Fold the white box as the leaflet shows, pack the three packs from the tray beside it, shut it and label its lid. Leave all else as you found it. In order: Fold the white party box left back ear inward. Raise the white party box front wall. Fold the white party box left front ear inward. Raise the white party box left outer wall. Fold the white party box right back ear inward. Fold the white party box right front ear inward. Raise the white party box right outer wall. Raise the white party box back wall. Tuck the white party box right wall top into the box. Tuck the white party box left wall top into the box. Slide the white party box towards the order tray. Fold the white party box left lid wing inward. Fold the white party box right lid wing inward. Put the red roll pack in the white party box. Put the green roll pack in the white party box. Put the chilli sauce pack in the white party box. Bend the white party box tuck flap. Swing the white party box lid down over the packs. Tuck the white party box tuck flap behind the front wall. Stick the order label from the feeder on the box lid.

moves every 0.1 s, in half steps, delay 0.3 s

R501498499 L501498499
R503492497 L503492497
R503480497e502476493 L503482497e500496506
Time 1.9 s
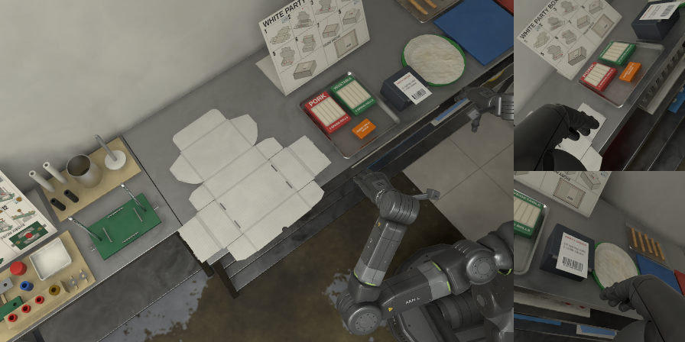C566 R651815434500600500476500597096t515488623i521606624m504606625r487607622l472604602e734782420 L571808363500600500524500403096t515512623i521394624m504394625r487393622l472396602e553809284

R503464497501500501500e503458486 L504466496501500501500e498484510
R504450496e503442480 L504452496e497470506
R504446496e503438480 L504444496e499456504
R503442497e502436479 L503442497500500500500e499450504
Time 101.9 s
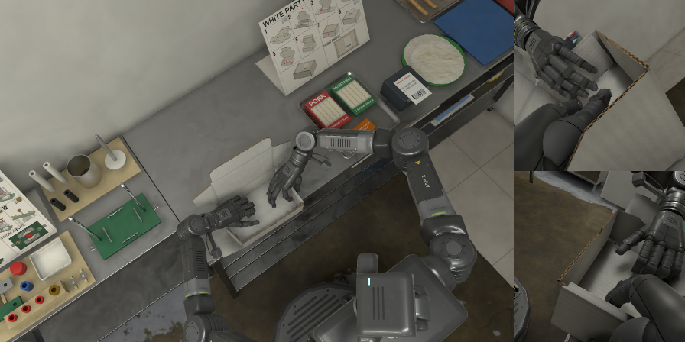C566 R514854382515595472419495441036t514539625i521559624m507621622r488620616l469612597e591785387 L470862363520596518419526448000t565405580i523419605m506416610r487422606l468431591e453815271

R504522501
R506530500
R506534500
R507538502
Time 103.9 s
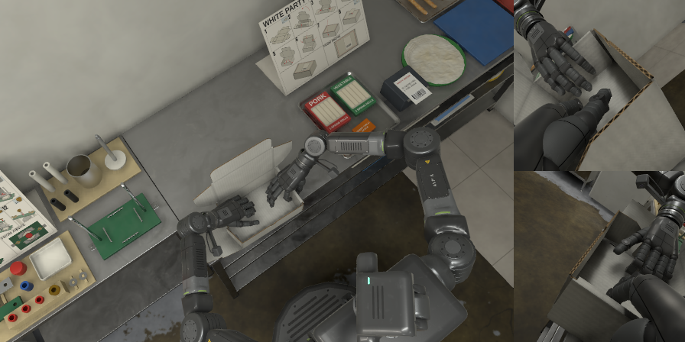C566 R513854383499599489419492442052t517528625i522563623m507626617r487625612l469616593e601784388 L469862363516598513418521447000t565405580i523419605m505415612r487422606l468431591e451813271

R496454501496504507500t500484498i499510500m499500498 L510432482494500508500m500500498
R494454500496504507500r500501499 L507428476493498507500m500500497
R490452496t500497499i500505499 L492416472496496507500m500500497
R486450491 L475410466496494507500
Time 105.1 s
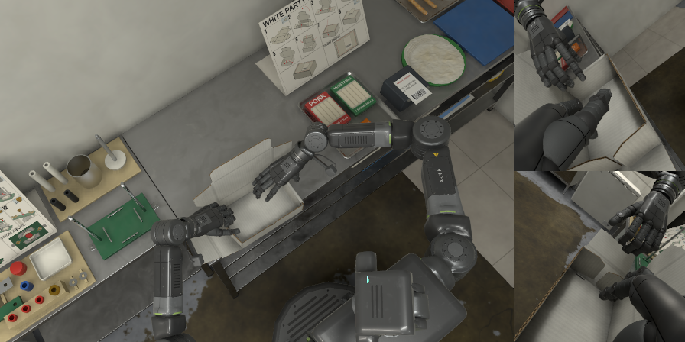C566 R502830378487599491418484445096t515488623i521605624m504630609r487631604l469625584e602772389 L450828340504600504421505439000t565405580i523419605m505416611r487422606l468431591e435797251

Rm500496504r500496503l501498502 L419510434501494499500e494480445
Rm500496504r500496504l501498503 L422528442500492500500
Rm500496503r500495504l501498503 L422546445499490501500
R503500500m500495503r500495504l501497503 L420550449499490501500
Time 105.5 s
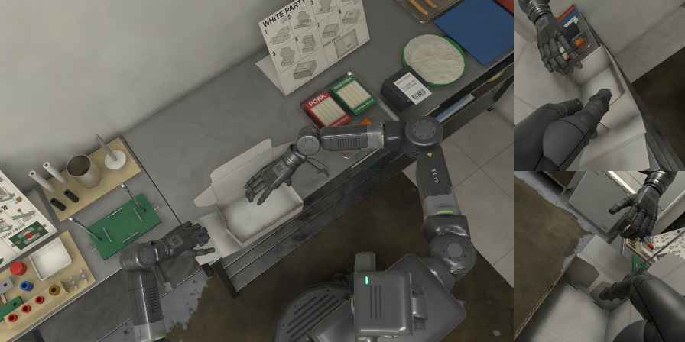C566 R498830375486599491418483445096t515488623i521605624m504626612r487628607l469624584e599772390 L435827327505600505424507436000t565405580i523419605m505416611r487422606l468431591e434794241

Rm500495503r500495503l502496505 L420554449500490500500
Rm500495503r500496503l501496504 L426550452500490500500
Rm500496503r500496503l501497504 L452532468
Rm500496503r500496503l501496504 L486510488
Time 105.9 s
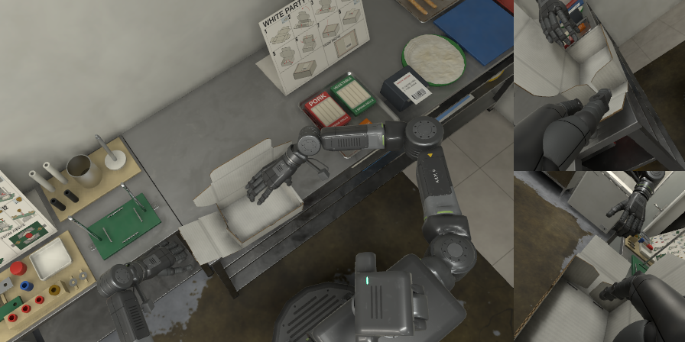C566 R498830375485599491418483445096t515488623i521605624m504620616r487623612l471621589e599772389 L419836316505600505428507431000t565405580i523419605m505416611r487422606l468431591e434793233

Rm500496503r500495503l500496504
Rm500495503r500495503l500496504
Rm500495503r500495503l500496503
Rm500495503r500496503l500496503
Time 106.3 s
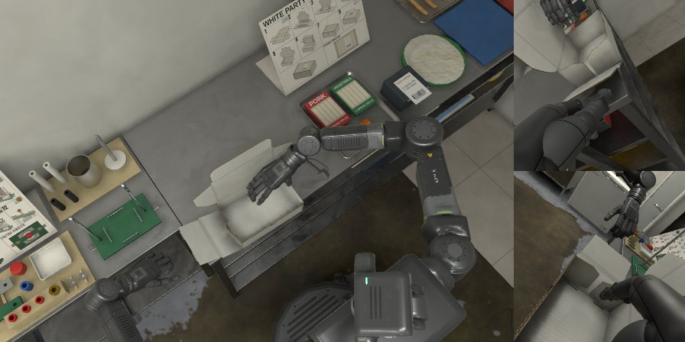C566 R498830375486599491418483445096t515488623i521605624m504615620r488617615l472616594e599772389 L410842310505600505431508428000t565405580i523419605m505416611r487422606l468431591e434794232

Rm500496502r500496503l500496503
R504498499m500496502r500496502l500496503 L504496499
R507498499m500498501r500495502l500496503
Rr500497501l500496503
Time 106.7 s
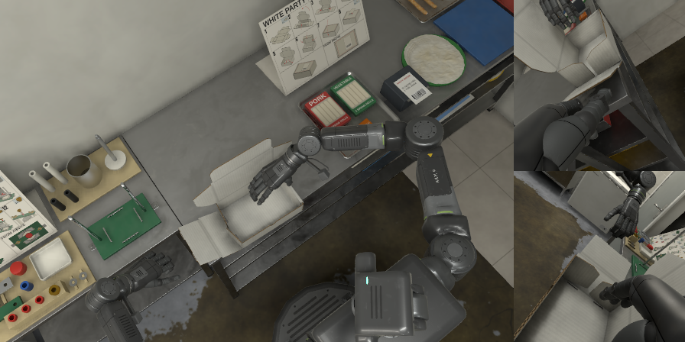C566 R498830375486599491418483445096t515488623i521605624m504609624r488612619l472611598e599772389 L410842311505600505431507428000t565405580i523419605m505416611r487422606l468431591e434794232

L503496500
hold
hold
Li500499501
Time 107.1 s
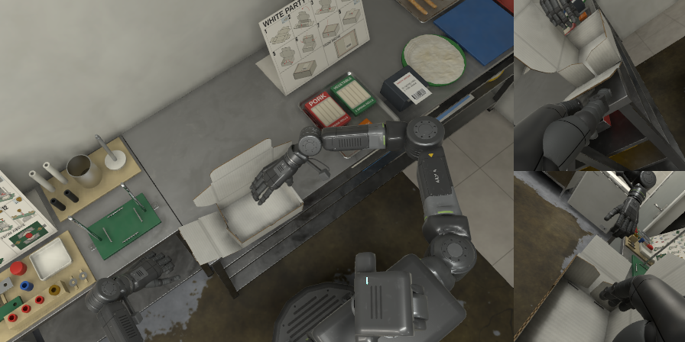C566 R499830375485599491418483445096t515488623i521605624m504606625r488607621l472606601e600772389 L410842310505600505431507428000t565405580i523419605m505416611r487422606l468431591e434794232

Lt512514507i500492504m500496501r500499501
Lt518548524i500475508m500483503r500491503l501495504
Lt499582535i499461504m500470501r500474507l501477508
Lt460601527i498465498m500466497r501459502l502458502
Lt438585506i498479495r501460495l501455490
Lt449551492i499489496m499483495r501478493l500468484
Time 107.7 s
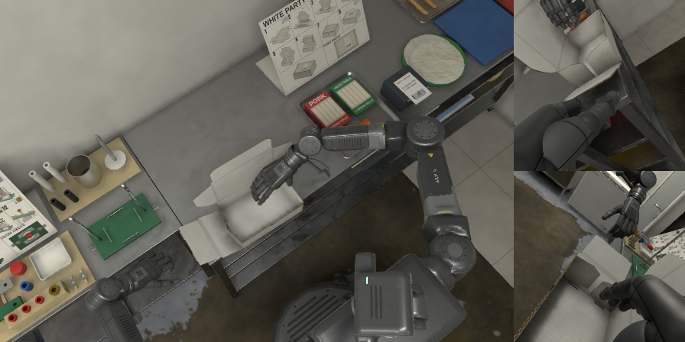C566 R499830375486599491418483445096t515488623i521605624m504606625r488607621l472605602e600772389 L410842310505600505431507428000t576420589i523409610m505410613r487419607l468430592e434794232

Lt473524487i500495498r500489494
hold
Lt499504496m500498499
hold
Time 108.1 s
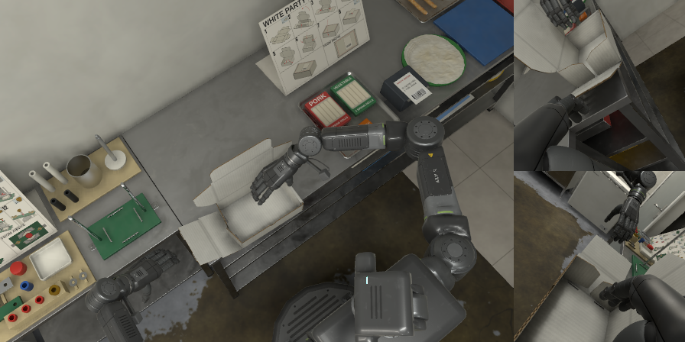C566 R499830375486599491418483445096t515488623i521605624m504606625r488607621l472605602e600772389 L410842310505600505431507428096t525528614i521373608m504375610r488374607l469380589e434794232

R492498491499500501500 L504510501499500501500t499497502i500504503m500504503r500503503l502503504
R459500470496502504500 L508550509497500503500t498496505i500505505m500505505r500504504l502504505
R427504448494502508500 L514582514496500504500i500505504r500504504l502504505
R412506438494502511500e427518490 L513578513t499497503i500504504m500504504r500505504l501503503
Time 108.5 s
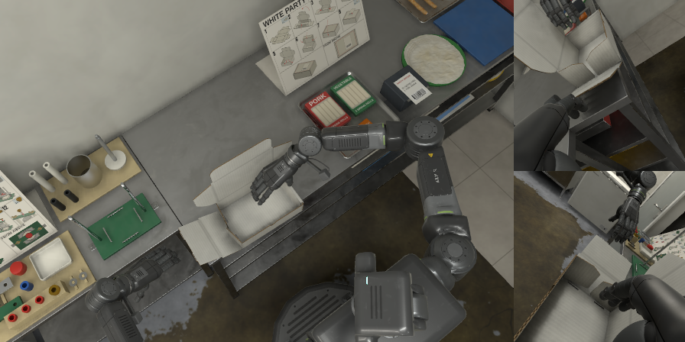C566 R499830375486599491418483445096t515488623i521605624m504606625r488607621l472605602e600772389 L410842310505600505431507428096t517536606i521371607m504370608r487370604l469375584e434794232

R410508436493502513500e424516488 L508554509497500503500t500497502i500501501m500501500
R416518439494502511500 L506524503t500493503i500505503m500503501r500502502
R427536445496502507500 L506506500t500499501i500501501m500501501
R445554461 Lt500497501i500504502m500502501
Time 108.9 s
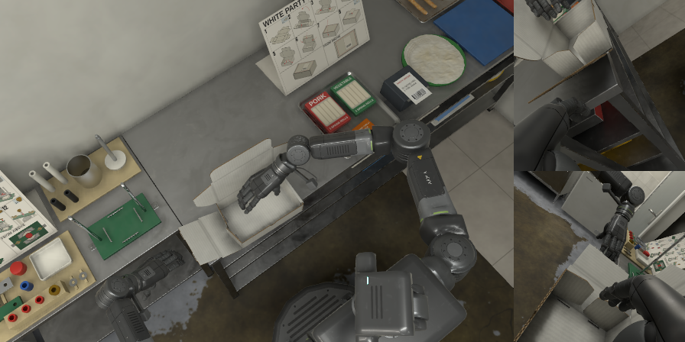C566 R486831367481597487419477447096t515488623i521605624m504606625r488607621l472605602e590775388 L412855313503600503431504428096t515532611i521376612m504375613r487375609l471380589e436799235

R465570475 Lt500504497i500499499m500499500l500499499
R486574488 Lt500501499i500501500m500501500l500500501
R499566496e488544481 Lt500494504i500503502m500502501
R503550500e495532486 Lt500486508i500507504m500505502l500501501
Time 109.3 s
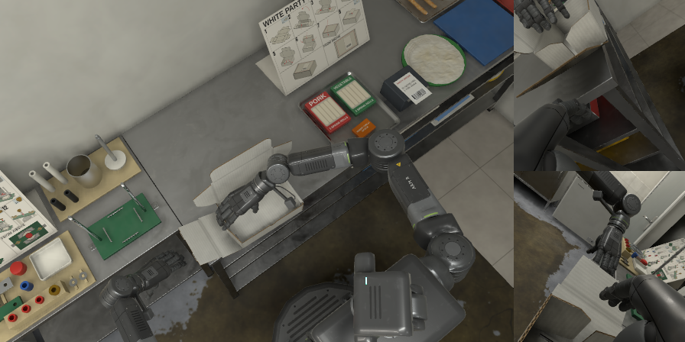C566 R470838356476596484419472448096t515488623i521605624m504606625r488607621l472605602e575782384 L412858313502600502431503428096t515528614i521379614m504377614r488377611l471381590e437800236

R503534500e495522489 Lt500487506i500507503
R503518500 Lt500506496i500495497m500498499
Lt500511494
Lm500496499
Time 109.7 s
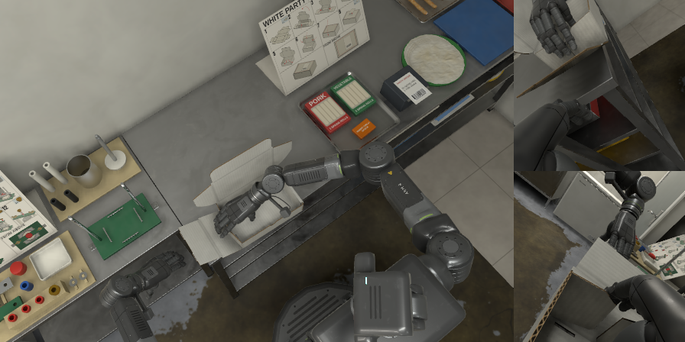C566 R468852354476596484419471448096t515488623i521606624m504606625r488607621l472605602e572792380 L412858313502600502431503428096t515520618i521384617m504381616r488377611l471382592e437800236

hold
Ri500498501m500498500r500497500l500498501
Ri500499500m500485501r499489502l500490505
Ri501490503m499485501r499485503l498488506
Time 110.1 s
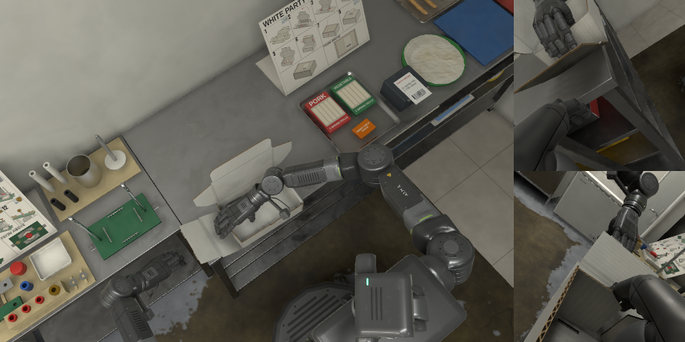C566 R468853354477596485419472449096t516488623i521606624m504606625r488607621l472604602e571791380 L413858313502600502431503428096t515528613i521378614m504377615r488377611l471383592e437800236

Ri500489502m499485500r499485502l498488505
Ri500489502m500486499r500485501l497490503
Ri500491501m500487499l497494502
Ri500492500m501490499r501492499l498494501
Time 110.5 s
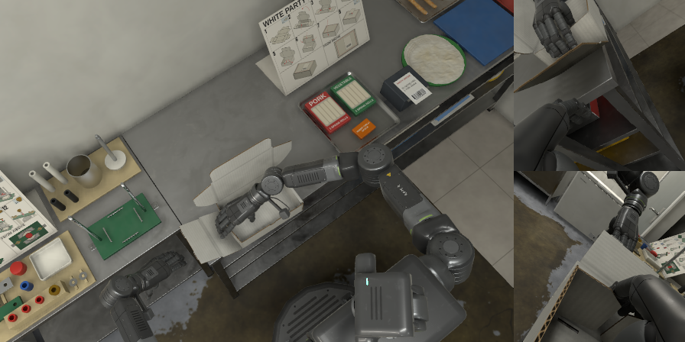C566 R468853354477596485419472448095t516488623i521602625m504594626r487597623l471596606e571791380 L413858313502600502431503428096t515529613i521378613m504377615r488377611l471382592e437800236

Ri500493500m500495500r500495498l501495501
Ri500494500r500496498l503499500
Ri500493499r500497499l502501500
Ri499493499l501500500
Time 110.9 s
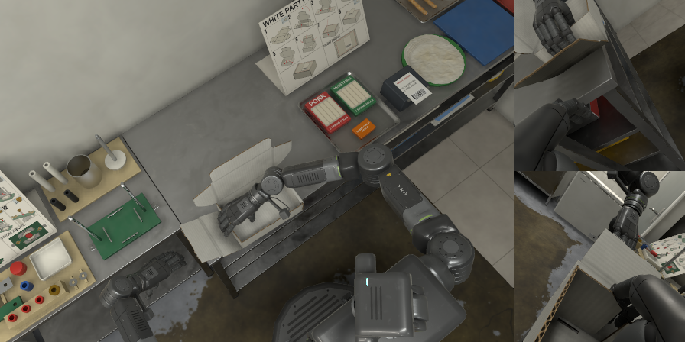C566 R468853354477596485419472448081t516488623i522589627m504579625r487582624l468586610e571791380 L413858313502600502431503428096t515529613i521378613m504377615r488377611l471382592e437800236

Ri499494499
Ri499495499
Ri500496499l501499500
Ri501498499
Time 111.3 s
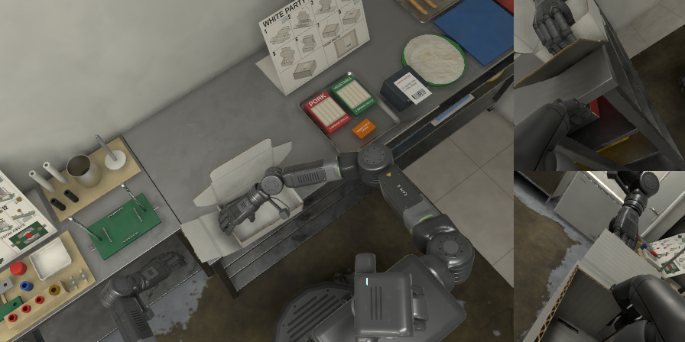C566 R468853354477596485419472448075t516488623i521579627m504577625r487577622l470585610e571791380 L413858313502600502431503428096t515529613i521378613m504377615r488377611l471382592e437800236

Ri501500498l501499500 L510498504
Ri501502499l501499500 L528498517
L543494528
Ri500501501l501499500 L542480526503500497500e497496494
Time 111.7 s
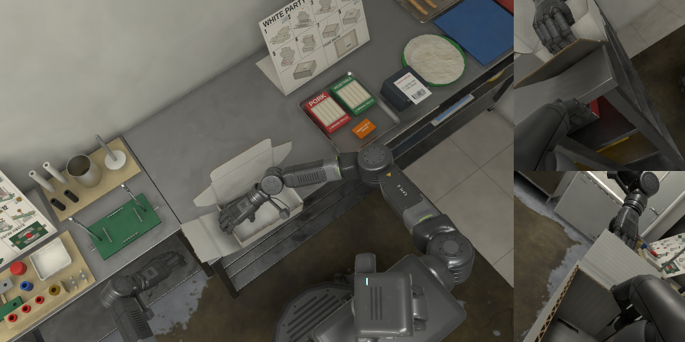C566 R468853354477596485419472448073t516488623i521574625m504577625r487577622l471583610e571791380 L413858313502600502431503428096t515529613i521378613m504377615r488377611l471382592e437800236

L531466517504500496500
L521456513506502494500
Rl501499500 L517452512509504492500
L517452514510506490500
